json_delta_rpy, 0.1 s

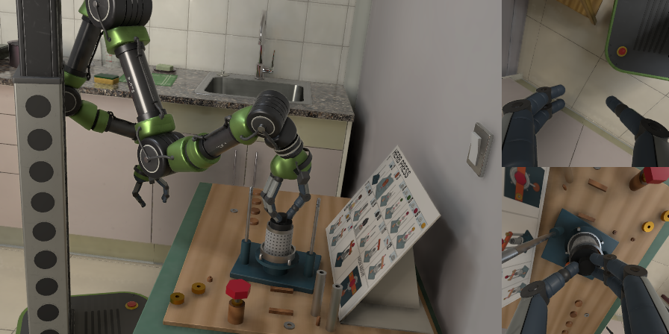R 413 -603 983, -5 0 -100, -99 -10 5, 15, tips 0 -17 145, 12 15 146, -12 15 147. L 232 227 641, 24 1 -97, -97 -4 -25, 59, tips 0 39 145, 12 -37 146, -12 -37 146. Base. Camera 5 -1633 1500, 28 89 -35, 96 -27 9

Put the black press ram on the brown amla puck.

{"right": {"grip": 0.16, "thumb": {"thumb_x": 0.0, "thumb_y": -3.3, "thumb_z": 0.3}, "index": {"index_x": 0.0, "index_y": 2.7, "index_z": 0.1}, "middle": {"middle_x": 0.0, "middle_y": 2.7, "middle_z": 0.2}}}
